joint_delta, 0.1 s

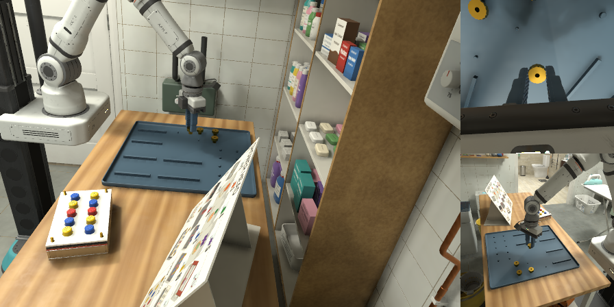R joints 14 28 108 0 44 -48, 549 -122 89, 1 0 -100, 55 -83 0, 23. Torso joints 485. Base. Camera 643 -1196 614, 4 86 -50, 99 1 10

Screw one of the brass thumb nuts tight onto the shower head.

R562480514494507328496
